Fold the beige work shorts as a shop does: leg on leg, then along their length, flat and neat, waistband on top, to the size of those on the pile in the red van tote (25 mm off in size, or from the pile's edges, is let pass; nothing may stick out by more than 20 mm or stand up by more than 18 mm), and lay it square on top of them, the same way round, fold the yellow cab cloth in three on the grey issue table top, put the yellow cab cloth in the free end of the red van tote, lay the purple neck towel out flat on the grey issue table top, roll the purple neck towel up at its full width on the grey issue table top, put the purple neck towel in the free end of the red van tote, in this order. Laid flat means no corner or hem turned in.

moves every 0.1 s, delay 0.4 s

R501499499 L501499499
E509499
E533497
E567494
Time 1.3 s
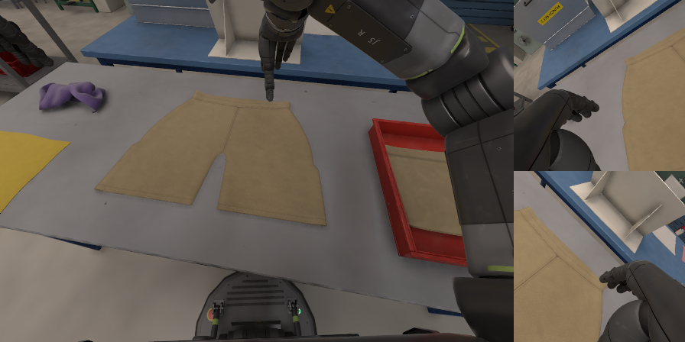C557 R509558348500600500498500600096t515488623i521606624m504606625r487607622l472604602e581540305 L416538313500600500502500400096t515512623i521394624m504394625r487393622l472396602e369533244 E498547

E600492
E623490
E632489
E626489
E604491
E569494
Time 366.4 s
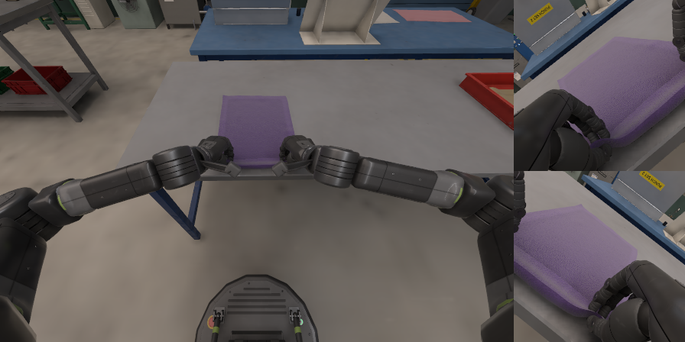C555 R524611337485597519481479596002t515538624i521555625m504555626r487550622l472552609e612575281 L480611336515597518481521404004t516461623i521443625m504442625r487447621l472445609e393582280 E500546

R501497504487500500500 L500497504486500500500
R500497504487500500500 L500498504486500500500
R500498504487500500500 L500497504487500500500
R500498504486500500500 L499498504487500500500
R500498504487500500500 L500498504487500500500
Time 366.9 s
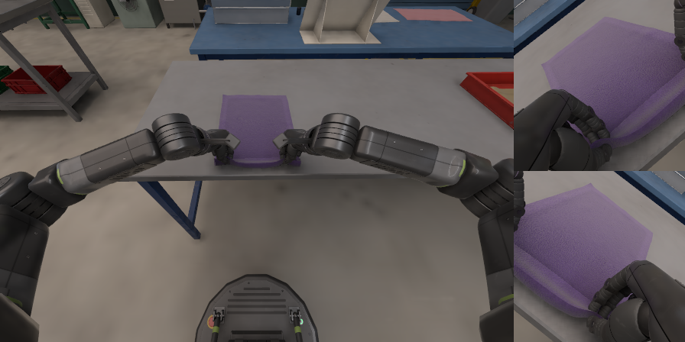C555 R524610338485599496482501598002t515538624i521555625m504555625r487550622l472551609e610570285 L480610337515599496481499402004t516461623i521443625m504442625r487447621l472445609e396577285 E500546

R500498505487500500500 L499499504487500500500
R500499504487500500500 L500499504487500500500
R500499505487500500500 L499499505487500500500
R500500504487500500500 L500499505487500499500
R501500505487500500500 L500500504487500500500
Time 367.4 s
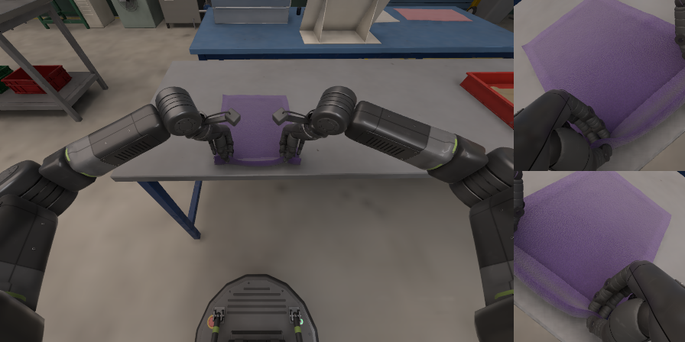C555 R524609339485595474481523596002t515538624i521555625m504554625r487550622l472551609e605568289 L480609339515595474481477405004t516461623i521443625m504442625r487447621l472445609e401575289 E500546

R500500504486500500500 L500501504487500500500
R500500505487500500500 L500500505487500500500
R500501504487500500500e484496510 L500501505486500500500
R500501505487500500500 L500501505486500500500
R501501505487500500500 L500501504487500500500
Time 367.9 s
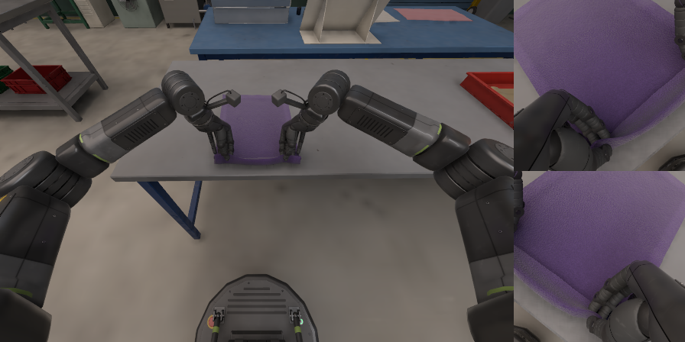C555 R524609341484587453481544588002t515538624i521555625m504554625r487550622l472551609e599567294 L480609340515587454481457412004t516462623i521444625m505443625r487447621l472445609e407574293 E500546

R500501505487499500500 L500501505487500500500
R500501504487500500500 L500501504488500500500
R500501503490500500500 L499502503490500500500
R500501502493500499500 L499501502493500500500
R500500501496500499500 L500500501496500500500
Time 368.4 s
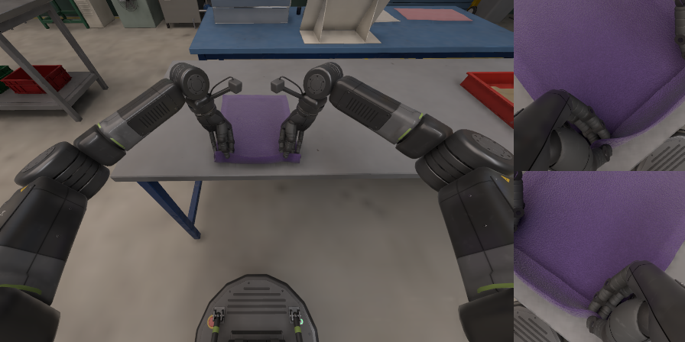C555 R524610343484574435481562576001t515538624i521555625m504554625r487550622l472551609e591566298 L480609342516574435481438424004t516462623i521444625m505443625r487447621l472445609e415572298 E500546

Rm500498499
hold
hold
R500499501 L500499501
R501498503499500500500 L499498503499500500500
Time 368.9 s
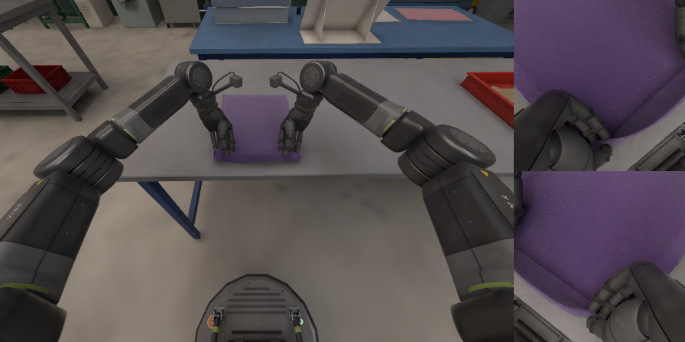C555 R524610344484566427481571568001t515538624i521554625m504554625r487550622l472551609e585566300 L480610343516566427481429432004t516462623i521444625m505443624r487447621l472445609e420572300 E500546

R501497505498500500500 L499498505498500500500
R501497506498500500500 L499498506497500500500
R500498507498500500500 L499498507
R500499508498500500500 L499499507498500500500
R500500508497500500500 L500500508498500501500
R500501507 L500501508497500501500
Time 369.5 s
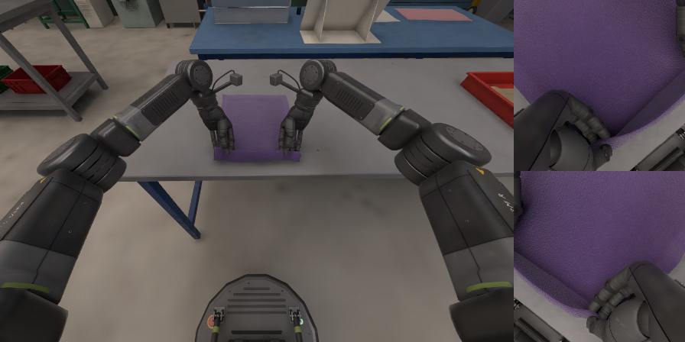C555 R525609346484565426481572567001t515538624i521554625m504554625r487550622l472551609e583565301 L480609345516565425481428433004t516462623i521444625m505443625r487447621l472445609e422571301 E500546

R500501506498500500500 L500501506498500500500
R500501504 L500501504
hold
hold
hold
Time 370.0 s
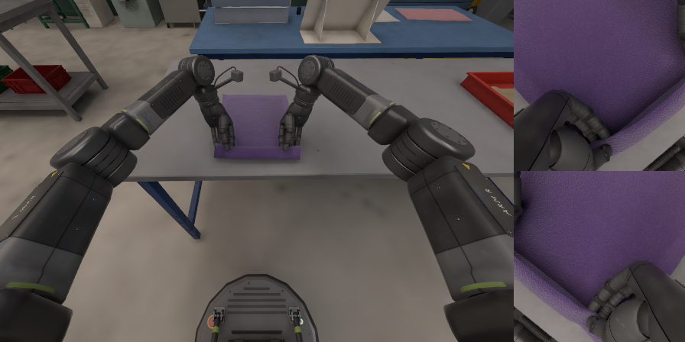C555 R525610349484562423481575564001t515538624i521554625m504554625r487550622l472551609e577564303 L479610349515562423481425437003t516462623i521444625m505443625r487447621l472445609e428568303 E500546

R500499499503500500500 L500499499503500500500
R500498500506500500500 L500498499506500500500
R500497500511500500500t501508497i500497499m500499499r500502500l500502500 L500497499511500500500t500492498e484500496
R499496499514500500500t500502499i500501500m500503500r500506500l500506500 L501497499514500500500t500493498
R499496498516500500500t500497500i500504500m500505500r500508500l500509500 L501496499516500500500t500496499i500502499m499500500r500499500l500498500
R499497498516500500500i500504501m500505501r500508500 L501497499515500500500t500502500i500499500m500498500r500495500l500495500
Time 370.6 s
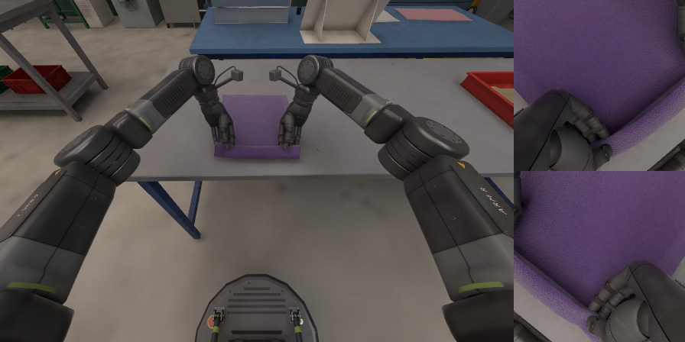C555 R525610350484563424481574565001t515538624i521554625m504554625r487550622l472551609e577564303 L480610350515563424481427435003t516462623i521443625m505444624r487447621l472445609e427569303 E500546

R500497500515500500500t500494501i500506501m500505501r500507500l500507500 L501496500515500500500t499506501i500496500m500496500r500492500l500494500
R500497500513500501500i500504500m500503500l500505500 L501497500514500500500m500498500l500494500
R500497501512500501500t500495501i500505500m500505500r500505500l500506500 L500497500512500500500t500508500i500494500m500495500r500493500l500493500
R500498501511500500500t500499500i500501500m500502500r500502500l500502500e512498495 L499498501511500500500t500504500i500497500m500498500r500497500l500496500
R499498501511500500500t500495500i500505500m500505500r500505500l500505500 L500498501511500500500t500506500i500494500m500495500r500494500l500493500
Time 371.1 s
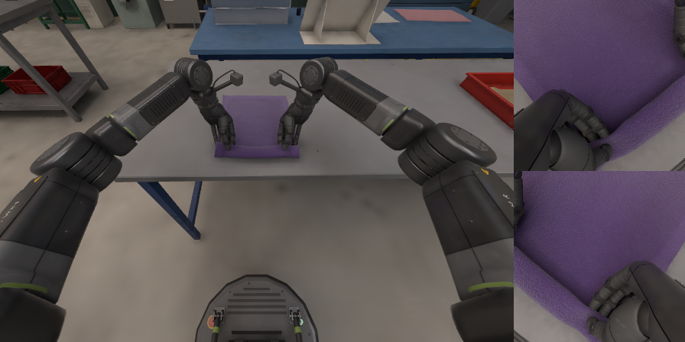C555 R524610351485579441481556581009t515535624i521559626m504559625r487559621l472560609e588565299 L480610351515579441481443420006t516462624i521442625m504441625r487444621l472442609e417570299 E500546

R500498501511500500500t500498500i500501500m500501500r500501500l500501500 L500499501511500500500t500503500i500497500m500497500r500497500l500497500
R500498501511500500500t500494500i500506500m500506500r500506500l500506500 L500498501510500500500t500506500i500494500m500494500r500494500l500494500
R501499501510500500500t500498500i500501500m500501500r500502500l500502500 L500498501510500500500t500503500i500498500m500497500r500498500l500498500
R500499501511500500500t500494500i500506500m500506500r500506500l500507500 L501498501511500499500t500506500i500495500m500495500r500494500l500494500e490500495
R500498501512500500500t500499500i500501500m500501500r500501500l500501500 L500499500512500500500t500503500i500498500m500497500r500497500l500497500
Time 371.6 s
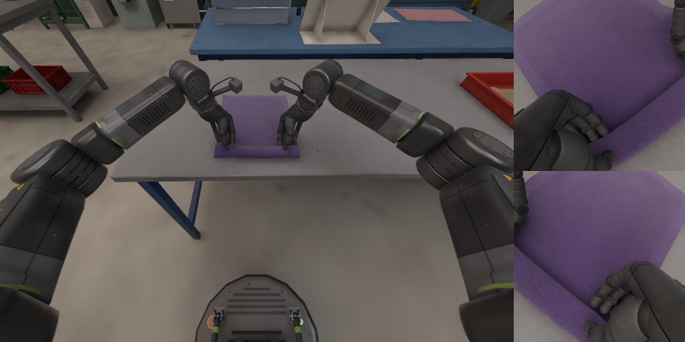C555 R524610353485589458481539590021t515529625i521565625m504565625r487565621l472567609e594565296 L480610353515589458481461410022t515471624i521435625m504435625r487434621l472432609e411572296 E500546

R500497500513500500500t500494500i500506500m500506500r500506500l500506500 L499497500513500500500t500505500i500495500m500495500r500495500l500495500
R500496498514500500500t500499500i500501500m500501500r500501500l500501500 L500496499514500500500t500503500i500497500m500497500r500498500
R500496498513500500500t500495500i500505500m500505500r500505500l500505500 L500496498513500500500t500504500i500496500m500497500r500497500l500496500
R500496498510500500500 L500497498510500500500m500498500
L500497499506500500500
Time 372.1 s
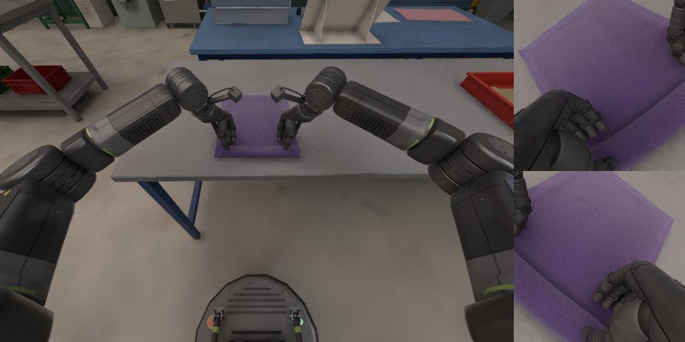C555 R524610354485596475481522596031t515524625i521570626m504570625r487571622l472573609e599566294 L480610354515596475481478404034t515477624i521429625m504429625r487428621l472426609e406572293 E500546

R500499499502500500500
hold
R500499499
hold
R500497498502500500500t500501500i500499500m500499500r500499500l500499500 L500498497501500500500t501497500i500501500m500501500l501501500
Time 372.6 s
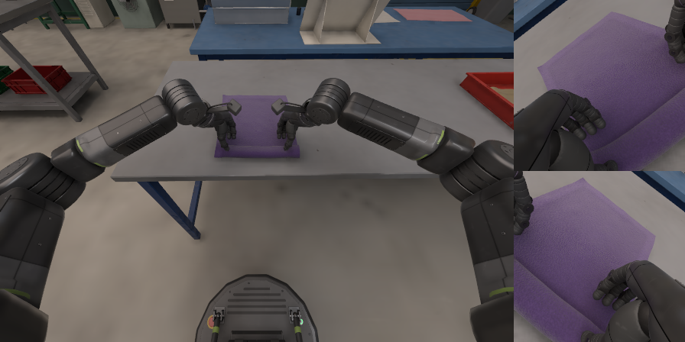C555 R524608355485598491481506598042t515519625i521575626m504575625r487576622l472578609e602567292 L480608355515598491481494402042t515482624i521425625m504425625r487425621l472422609e403574291 E500546

R499495495504500500500 L500496494504500500500t501493500i500503500m500502500
R499494490508500500500t501504500i500498500r500494500l501495500 L500494489508500500500t500499500i500499500m500501500r500502500l500503500
R499494485511500500500t500502500i500498500m500498500r500498500l501498500 L501493485511500500500t500496500i500502500m500502500
R500496482514500500500m500499500r500496500l500496500 L501495482513500500500t499500500m500502500l500501500
R500498481515500500500t500505499i500496499m500498499r500495500l500495500e514505488 L501499481515500500500t500499500i500501500m500501500r500503500l500502500
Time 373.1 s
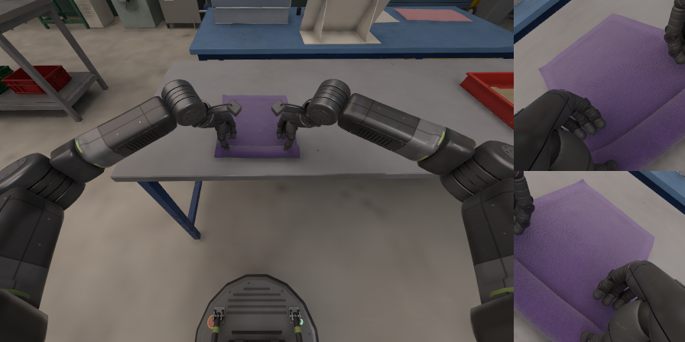C555 R524608354485599493481504598041t515519625i521575626m504575625r487576622l472577609e603567291 L480608354515599493481496402038t515479624i521426625m504425625r487425621l473423609e402574290 E500546

R500502481515500500500t500503500i500497500m500498500r500498500l500499500 L501502481515500500500t500495499i500503500m500502500r500504500l500504500
R499505482514500500500t500502500i500499500m500499500r500499500l500499500 L501506482515500500500t500498500i500504500m500504500
R499508486513500501500t500505499i500497500m500498500r500498500l500497500 L500508486514500500500t500497500m500505500r500505500l500505500
R500509491512500500500t500503500i500496500m500496500l500497500 L500509491512500500500i500504500m500504500
R500509496511500500500t500504500i500495500m500495500r500495500l500495500 L500509496511500500500t500497500i500504500m500505500r500505500l500505500
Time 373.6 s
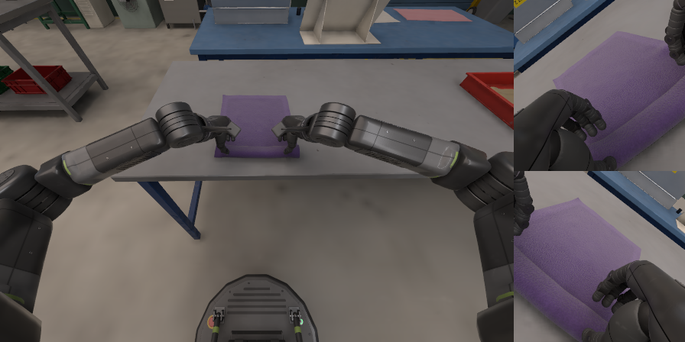C555 R524607348485598515481482597032t515524624i521570625m504572625r487569622l472571609e609569286 L480607347515598515481518403033t515476624i521428625m504428625r487429621l472426609e396577285 E500546

R500508498510500500500i500496500m500495500r500497500 L500508499509500500500i500504500
R500506500t500504500i500495500m500495500r500495500l500495500 L500506500t500497500i500504500m500505500r500504500l500504500
R500502501499500500500t500504500i500496500m500495500r500497500 L500501501499500500500t500497500i500504500e500497502
R500498502494500500500t500504500i500495500m500495500r500495500l500496500 L500498502494500500500t500497500i500504500m500505500r500505500l500505500e501491506
R500495503492500500500t500504500m500495500 L500495503492500500500t500497500i500504500
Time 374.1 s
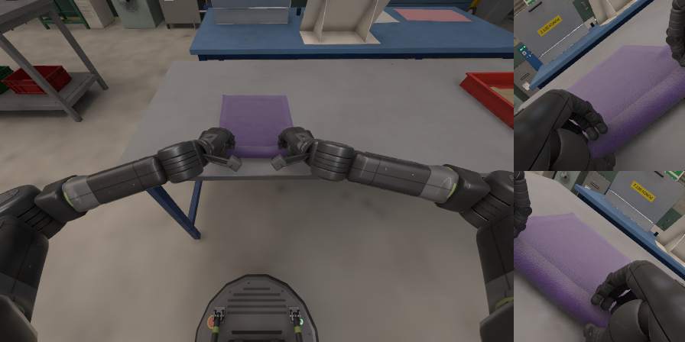C555 R524611345485593534481463591023t515529624i521565625m504567625r487565622l472567609e611577281 L480611345515593534481537409022t515472624i521434625m504435625r487435621l472433610e394584279 E500546

R500494502493500500500t500504500i500496500m500495500r500497500l500497500 L500494502492500500500t500497500i500504500m500504500r500504500l501504500
R500493502494500500500t500503499i500498499m500499499r500495500l500495500 L500493501494500500500t500497500i500503500r500502500
R500494500496500500500t500508498i500495499m500498499r500494500l500494500 L500495500496500500500t500496500
Rt501511497i500494498m500497499 L500496500t500498500r500505500l500504500
R500498499 Lt500494498i500504499m500503499r500506500l500505500
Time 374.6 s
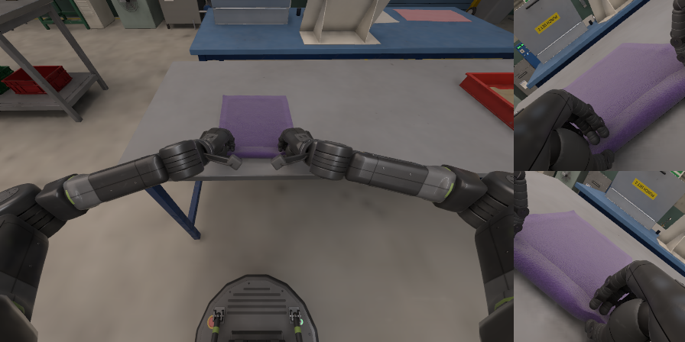C555 R524611346485595528482470593010t515534624i521559626m504560626r487559622l472561609e611575283 L480611346515595527481530406012t515468624i521440625m504441625r487441621l472439610e394581281 E500546

Lt501490497i499507498m500504499l500505500
Ri499494498r500499500l500499500
Rt500506498i499495499 Lr500501500
Rt500505499r500499500l500499500 Lm500502499r500501500l500501500
Rr500499500 Ll500501500
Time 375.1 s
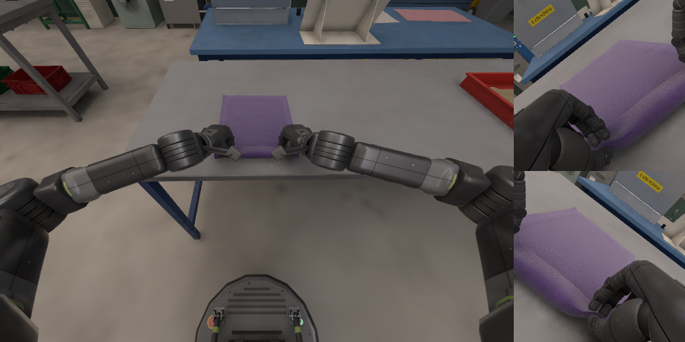C555 R524610346485596524482473595003t516539623i521557625m504557625r487553622l472556609e611573283 L480610346515596524481527405003t516462623i521444625m504445625r487447622l473445610e395580282 E500546

Rt501508497i500494498m500498499r500498500l501499500 Lt501493497i500506498r500501500
Rt501509497i500493498m500497500l501498500 Lm500502499
hold
Rt501509497 Lt501492498
Rt501510497i500493498m501497499
Rr500499500
Ll500501500
Ri499492498m500497499l500499500 Lm500502499r500501500
Rt500511496i499492497r500499499 L500499499
hold
Rr500499500l500499500
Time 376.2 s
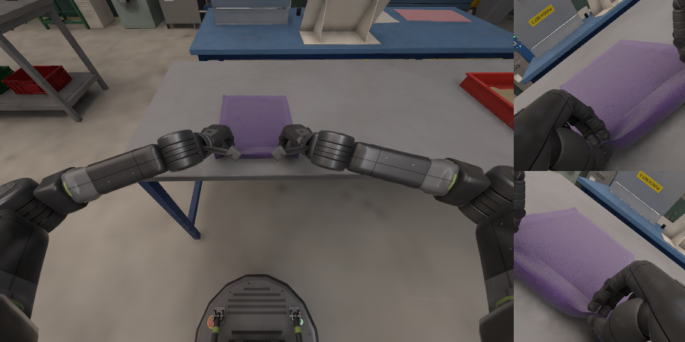C555 R524610346485596524482473595002t516538624i521555626m504555625r487551622l473552609e611573283 L480610346515596524481527405002t516461623i521443625m504446624r487449622l472448610e395580282 E500546

hold
R500498500499500500500t501513496i499491497m500496499 L500498500499500500500t501490496i500508497m500503499
R500496502497500500500t501514495m500496498 L500496502497500500500
R500493505494500500500 L499493505494500500500t501489496
R501490508491500500500i499490497 L499490508491500500500
R501488510489500500500 L499489510489500500500
R501490510488500500500e493484511 L499490509488500500500
R501493509487500500500t501515495r500499500 L499493509488500500500
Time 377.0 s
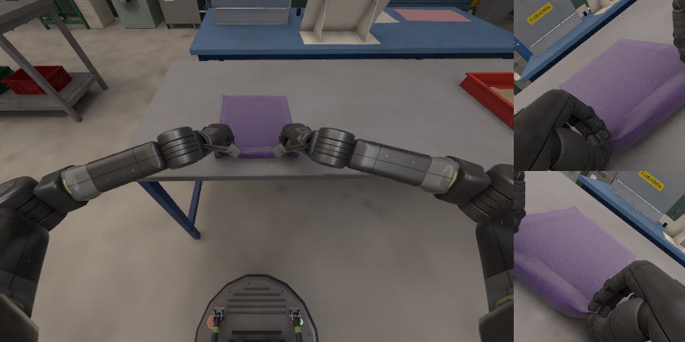C555 R524609347485597521482477596001t515539624i521556626m504555625r487550622l473551609e610572284 L480609347515597520481523405001t516461623i522444625m504446624r487450622l472448610e395579283 E500546

R500496507487500500500 L499495508487500500500
R500497507487500500500 L500497507487500500500
R500498507486500500500l500499500 L500498507486500500500
R501498507486500500500 L500498507486500500500e513490511
R501498507486500500500 L499499507486500500500
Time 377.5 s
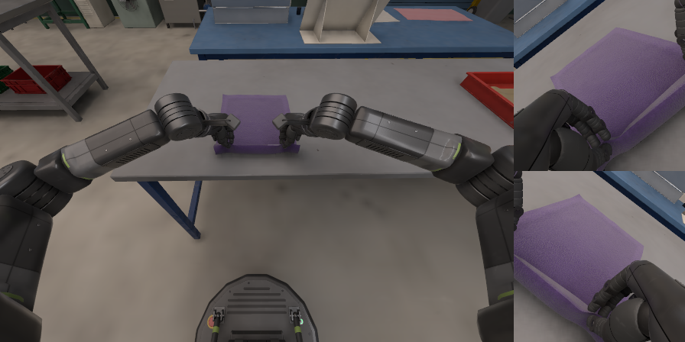C555 R524605350484599501481497598001t515539624i521555626m504554625r487549622l473551609e606565289 L480605350515599501481504402001t516461623i522444625m504447624r487450622l472448610e399574289 E500546

R500498507486500500500m500496499 L499499507486500500500
R500499507486500500500 L500500506486500500500
R500500506486500500500i499490496 L499499506487500500500i499507498
R501500506487500499500r500499500 L500499506487500500500
R500499505487500499500 L500499506486500500500
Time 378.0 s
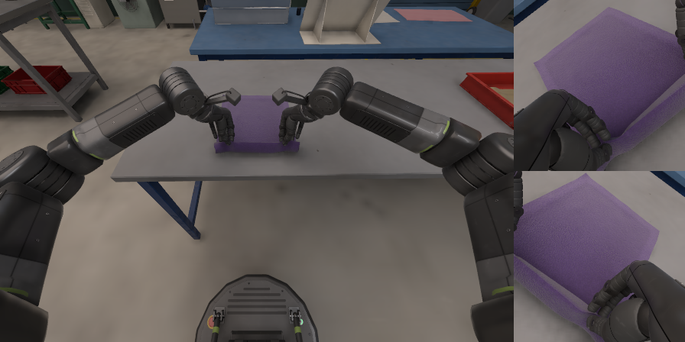C555 R524605353484596477481520596001t515538625i521555626m504554625r487549622l473550609e600563294 L480605353515596477481480404001t516461623i522444625m504447624r487450622l472448610e405570294 E500546

R500499505486500500500t502516494 L500499505486500500500
R500499505486500500500 L499499505486500500500i499508497m501502499
R501500504486500500500 L499500504486500500500
R500500504487500500500 L500500503486500500500
R500500503486500500500 L500500503487500501500
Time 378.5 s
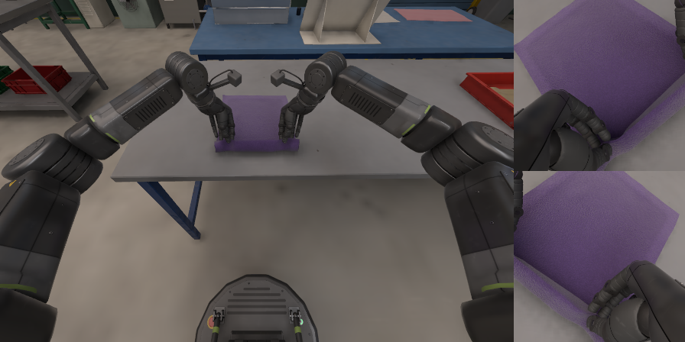C555 R524605356484588456481542589001t515538625i521554626m504553625r487548622l473550609e591562298 L480605356516588455481458411000t516461623i521444625m504447624r487450622l472448610e414568299 E500546

R500500502488500500500 L500500502488500501500
R500500501490500500500 L500500501490500500500
R501499500493500499500 L499499500493500500500
hold
hold
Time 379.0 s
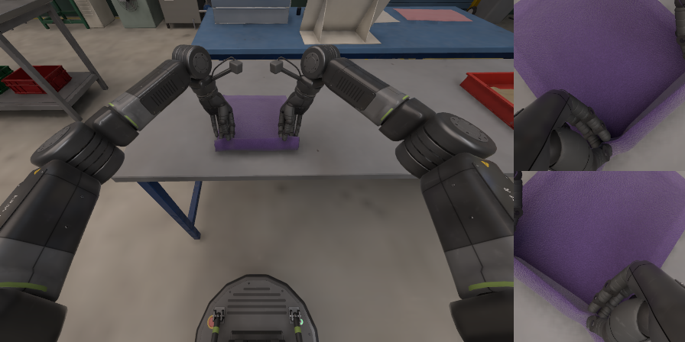C555 R524605357484576437481561577001t515538625i521554626m504553625r487548622l473550609e580561303 L480605357515576437481439423000t516462623i521445625m505447624r487450622l472448610e425565303 E500546

hold
L500500499
hold
R500500500 L500500500
R500500502 L499499502
R500501504 L499500504
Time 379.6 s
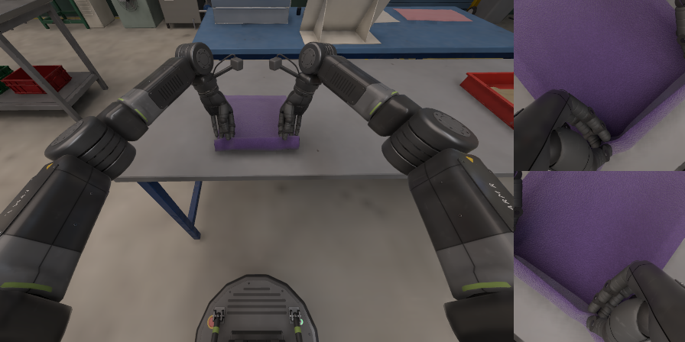C555 R524605357485572432482566573001t515538625i521554626m504553625r487548622l473550609e576560304 L480605357515572432481435427001t516462623i521445625m505447624r487450622l472448610e429564304 E500546

R500501505 L500501505
R501502505 L500503505
R500503505 L500503505
R500503505 L499503505
R500504504 L500503504
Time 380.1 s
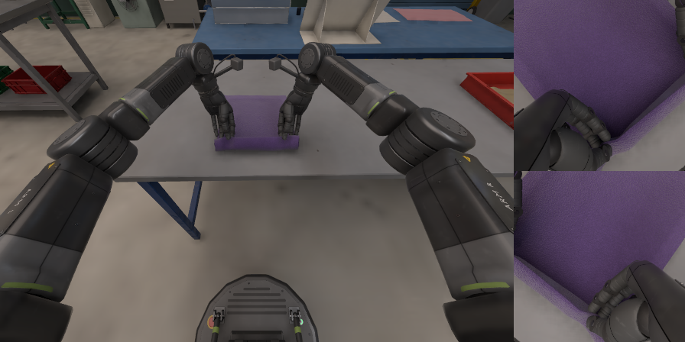C555 R524606359484572432482566573001t515538625i521554626m504553625r487548622l473550609e573560304 L480606358515572432481435427001t516462623i521445625m505447624r487450622l472448610e431563304 E500546

R500503503 L500503503
R501503502 L500502502
L500501501
hold
hold
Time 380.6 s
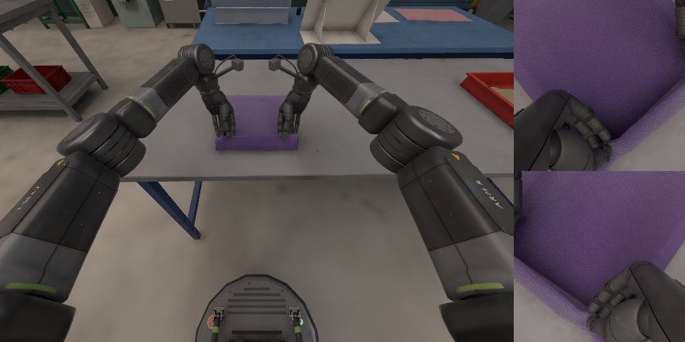C555 R524608361485572432482566573001t515538625i521554626m504553625r487548622l473550609e569560305 L480608361515572432481434427000t516462623i521445625m505447624r487450622l472448610e435563305 E500546

hold
R500499499503500500500t502515495i500491497 L499499499502500500500i499507498
R500498499505500500500t501509497i500495498m500500499r500504500l500504500 L500498499505500500500t501489497m500502500
R500498500509500500500t500501499i500502499m500504500r500509500l499509500 L500498499509500500500t500493498i500505498m499500500r500498500l500498500
R500497500511500500500t500499500r501508500l500507500e521500496 L500497499511500500500t500499500i500500499m500496501r500493500l500495500
R499497500512500501500t500494500i500506500m500507501r500510500l500507500 L500498500512500500500t499505501i500495500m500492501r500489500l500489500
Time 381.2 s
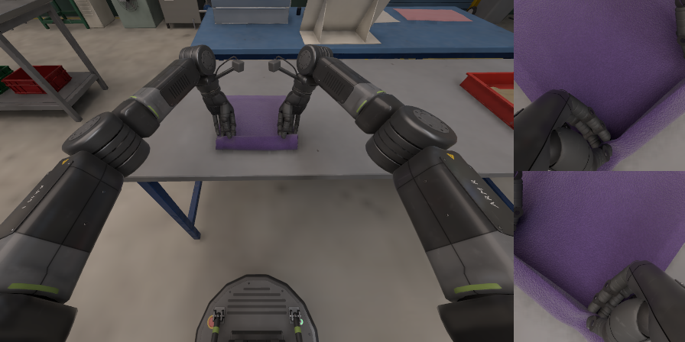C555 R524608362485572432482565573001t515538625i521554626m504553625r487548622l473550609e569560305 L480608362515572432481435427001t516462623i521445625m505447624r487450622l472448610e435563305 E500546

R499497500512500501500t500496500i500503500m500503501r500504500l500504500 L501497501512500500500t499504501i500497500m500495501r500493500l499493500
R500498501512500500500t500493500i500507500m500506500r500507500l500507500 L501498501512500500500t499510500i500493500m500493500r500492500l500492500e482502495
R500498501511500500500t500498500i500502500m500502500r500502500l500504500 L500498501511500500500t500503500i500498500m500498500r500498500l500497500
R500498501510500500500t500494500i500505500m500506500r500506500l500507500 L500498501510500499500t500507500i500494500m500494500r500494500l501493500
R500498501510500500500t500498500i500501500m500502500r500502500l500503500 L500498501510500499500t500502500i500498500m500497500r500497500l500497500
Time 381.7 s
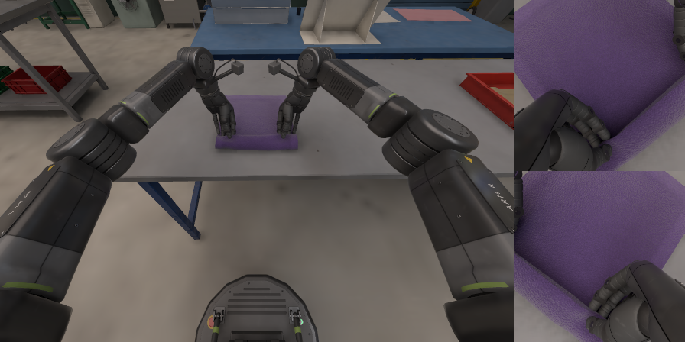C555 R524608363485582444481553583010t515535625i521559625m504559625r487559622l472559609e579561303 L480608363515582444481447417007t515464624i521441625m504442625r487442621l472440610e426566303 E500546

R500499501510500500500t500494500i500506500m500506500r500506500l500507500 L500499501510500500500t500506500i500494500m500493500r500493500l500494500
R500499502510500500500t500499500i500502500m500502500r500502500l500502500 L500498502510500500500t500502500i500498500m500498500r500498500l500498500
R500498502510500501500t500494500i500506500m500506500r500506500l500506500 L500498503510500500500t500506500i500494500m500495500r500494500l500494500
R500498503510500501500t500498500i500501500m500501500r500502500l500501500 L500498504511500500500t500502500i500498500m500498500r500498500l500498500
R500497505511500500500t500495500i500505500m500505500r500505500l500505500 L500498505512500500500t500505500i500495500m500495500r500495500l500495500
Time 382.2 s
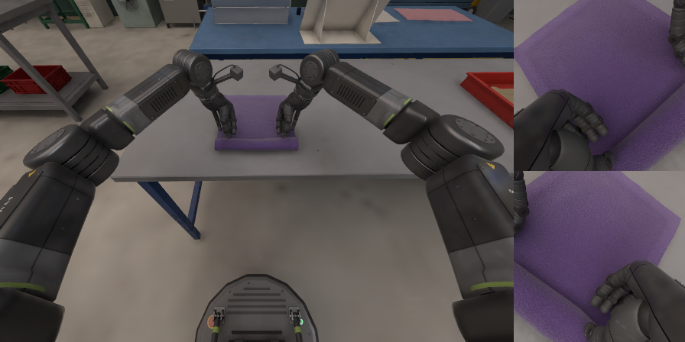C555 R524608365485590460481537591021t515529625i521565625m504565625r487565622l472567609e587562300 L480608365516590460481463409022t515471624i521435625m504435625r487435621l472433610e418567300 E500546

R500497507512500500500t500498500i500502500m500502500r500502500l500502500e507499497 L500497506512500500500t500502500i500498500m500498500r500498500l500498500
R500497507511500500500t500496500i500504500m500504500r500503500l500503500 L500497506510500500500t500503500i500497500m500497500r500497500l500497499
R500497505508500500500i500502500m500502500 L500497505508500500500
R500498503t500498500
R500498501502500500500 Ll500499500
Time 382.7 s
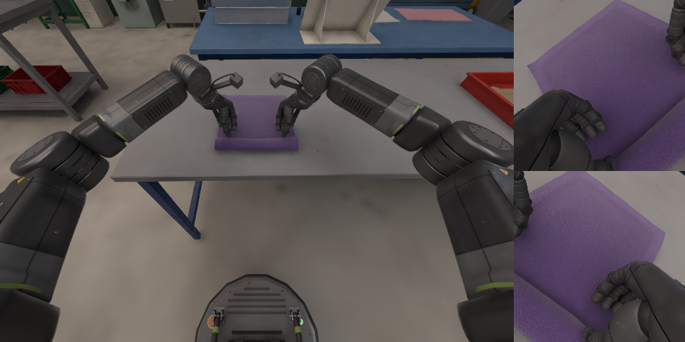C555 R524608368485596476481521596033t515523625i521571625m504571625r487572622l472574609e591563298 L480608368515596477481480404034t515477624i521429625m504429625r487428622l472426610e414568298 E500546

L500499500
hold
hold
hold
hold
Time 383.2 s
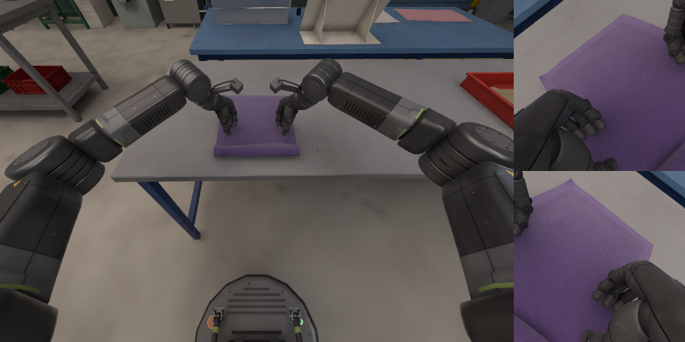C555 R524608371485598485481512598038t515520624i521573625m504574626r487574622l472575609e593563298 L480608370515598485481488403038t515479624i521427625m504427625r487426622l472424609e413569298 E500546

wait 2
R500500499 L500500499
R500501499e497498500 Le501496499
Re496495498 Le503493497
Re494491496 L500499499e504490496
Re493490495 Le506490494
Re492489495 Le507488494
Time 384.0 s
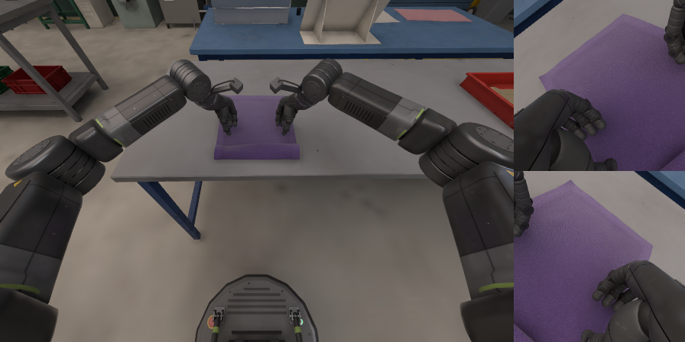C555 R524608371485598485481512598038t515520624i521573625m504574626r487574622l472575609e592563298 L480608370515598485481488403038t515479624i521427625m504427625r487426622l472424609e413569298 E500546

Re491487494 Le508486493
Re491487494 Le508485493
Re490487495 Le508485493
R500500499e491488495 L500499499e508486494
R500499499e492489496 Le507488495
